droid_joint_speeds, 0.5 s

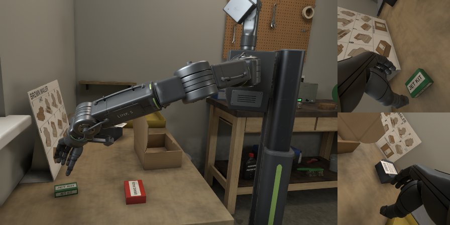R joints 31 74 -43 132 53 -43 17, 460 -204 966, 27 7 -96, 72 64 25, 49, tips 12 9 104, 18 70 106, 3 70 105, -11 70 102, -23 72 92. L joints 83 67 -108 63 137 -37 -90, 581 485 887, 28 20 -94, -60 80 0, 58, tips 13 -4 104, 18 -74 105, 3 -74 105, -11 -75 103, -23 -75 92. Torso joints 732. Base. Camera 162 1106 1221, 18 -96 -21, -98 -20 5

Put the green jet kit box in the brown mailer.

[0.00, 0.00, 0.00, -0.01, 0.00, 0.00, 0.00, 0.40, 0.000, 0.000, 0.000, 0.000, 0.000, 0.000, 0.000, 0.000, 0.000, 0.000, 0.000, 0.000, 0.000, 0.000, 0.000, -0.29, -0.16, 0.13, -0.24, 0.18, 0.08, -0.21, 0.28, 0.000, 0.000, 0.000, 0.000, 0.000, 0.000, 0.000, 0.000, 0.000, 0.000, 0.000, 0.000, 0.000, 0.000, 0.000, 0.000, 0.000, 0.000, 0.000]
